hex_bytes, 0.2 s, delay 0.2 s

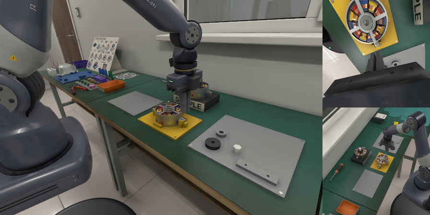R 64 254 488, 1 100 0, 78 -1 62, 4. Base. Camera 343, -2 45 89, 100 6 0

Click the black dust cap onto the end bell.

5BA7B79117F98076777DD800800800
